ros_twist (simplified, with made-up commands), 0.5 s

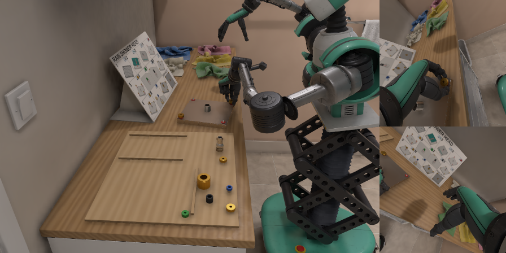R 399 -327 239, 0 0 -100, 100 0 0, 96, tips 15 -12 123, 21 106 124, 4 106 125, -13 107 122, -28 104 102. L 403 -89 37, -1 0 -100, -38 92 1, 24, tips 15 -29 124, 24 -67 125, 6 -68 125, -10 -41 56, -22 -41 51. Base. Camera 446 1185 625, 10 -87 -49, -100 -10 -3

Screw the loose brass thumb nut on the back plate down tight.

right_twist: {linear: {x: 0.000, y: 0.000, z: 0.000}, angular: {x: 0.00, y: 0.00, z: 0.00}}
right_gripper: {position: 0.096}
right_thumb: {thumb_x: 0.000, thumb_y: 0.000, thumb_z: 0.000}
right_index: {index_x: 0.000, index_y: 0.000, index_z: 0.000}
right_middle: {middle_x: 0.000, middle_y: 0.000, middle_z: 0.000}
right_ring: {ring_x: 0.000, ring_y: 0.000, ring_z: 0.000}
right_little: {little_x: 0.000, little_y: 0.000, little_z: 0.000}
left_twist: {linear: {x: 0.002, y: -0.002, z: 0.000}, angular: {x: 0.00, y: 0.00, z: 2.03}}
left_gripper: {position: 0.020}
left_thumb: {thumb_x: 0.000, thumb_y: -0.004, thumb_z: 0.002}
left_index: {index_x: 0.000, index_y: 0.000, index_z: 0.000}
left_middle: {middle_x: 0.000, middle_y: 0.008, middle_z: 0.001}
left_ring: {ring_x: 0.000, ring_y: 0.001, ring_z: 0.019}
left_little: {little_x: 0.001, little_y: 0.005, little_z: 0.018}
cmd_vel: {linear: {x: 0.000, y: 0.000}, angular: {z: 0.000}}
